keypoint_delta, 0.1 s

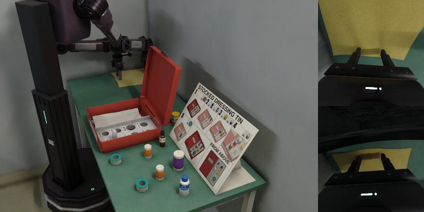R -85 845 1909, 0 100 0, 37 0 -93, 60. L -276 846 1836, 0 100 0, 36 0 -93, 60. Base. Camera 868, 0 51 86, 100 0 0

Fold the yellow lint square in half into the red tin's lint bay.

R500506500500499499500499499 L500505501 B500500500
